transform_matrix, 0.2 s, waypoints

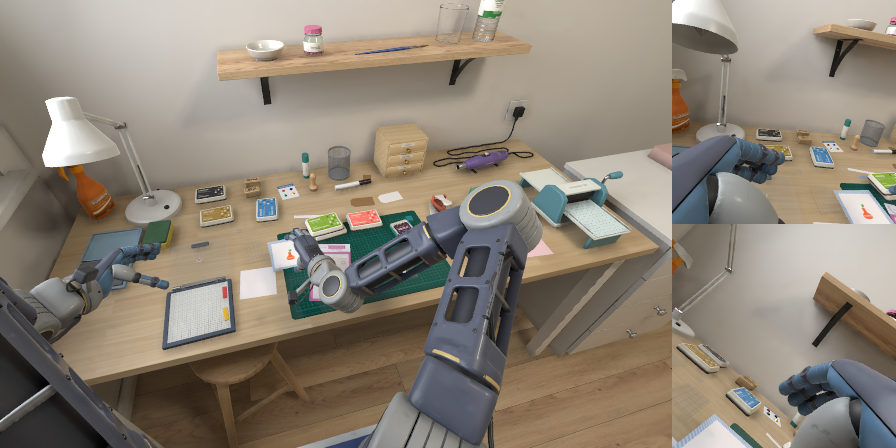R 714 -57 830, 60 30 -74, 76 6 65, 68, tips 12 -1 104, 18 80 105, 3 80 105, -10 79 103. L 618 202 971, 22 -82 -53, -97 -25 -1, 81, tips 13 10 103, 18 -89 104, 3 -89 105, -11 -90 102. Camera 142 -21 1462, 70 -18 -69, -25 -97 0
right matrix: -0.238 0.761 0.603 0.714 0.952 0.059 0.301 -0.057 0.193 0.646 -0.739 0.830; gripper: 0.068; thumb: 0.012 -0.001 0.104; index: 0.018 0.080 0.105; middle: 0.003 0.080 0.105; ring: -0.010 0.079 0.103
left matrix: 0.122 -0.967 0.223 0.618 -0.513 -0.254 -0.820 0.202 0.850 -0.014 -0.527 0.971; gripper: 0.081; thumb: 0.013 0.010 0.103; index: 0.018 -0.089 0.104; middle: 0.003 -0.089 0.105; ring: -0.011 -0.090 0.102

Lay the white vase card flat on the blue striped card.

right matrix: -0.238 0.761 0.603 0.680 0.952 0.059 0.301 -0.064 0.194 0.646 -0.738 0.855; gripper: 0.069; thumb: 0.012 -0.002 0.104; index: 0.017 0.080 0.105; ring: -0.010 0.080 0.103
left matrix: 0.121 -0.967 0.224 0.618 -0.513 -0.254 -0.820 0.202 0.850 -0.015 -0.527 0.971
